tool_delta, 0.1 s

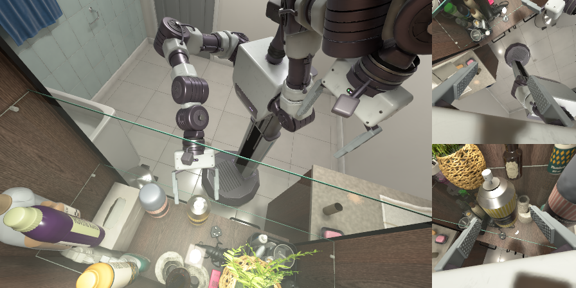R 1 572 158, 10 59 -80, -99 0 -13, 104. L 250 309 231, 0 100 0, -47 0 88, 104. Camera 631, 8 86 51, 100 -10 0

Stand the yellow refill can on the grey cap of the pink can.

R500500534500500500500 L499501500500500500500
